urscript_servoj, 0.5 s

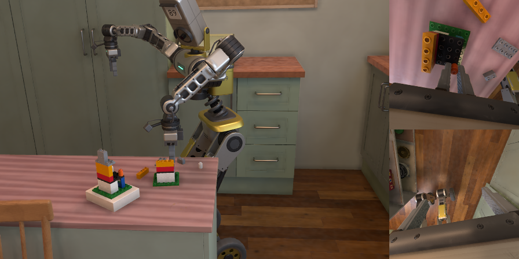R joints 137 63 -118 107 -67 98 -140, 389 -309 254, 0 0 -100, 0 -100 0, 110. L joints 0 123 -32 115 114 -50 -10, 294 468 77, 0 0 -100, -28 -96 0, 14. Torso joints 336. Base. Camera 635 1824 725, -28 -89 -36, -95 31 -3
servoj([2.3915, 1.0971, -2.0667, 1.8635, -1.1645, 1.7123, -2.4369]) # right
rq_move(0) # right
servoj([-0.0011, 2.1530, -0.5645, 2.0105, 1.9841, -0.8768, -0.1732]) # left
rq_move(222) # left
set_torso([0.336])
set_base([0.000, 0.000, 0.0000])

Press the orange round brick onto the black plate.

servoj([-0.0071, 2.1478, -0.5622, 2.0063, 1.9788, -0.8740, -0.1714]) # left
rq_move(254) # left
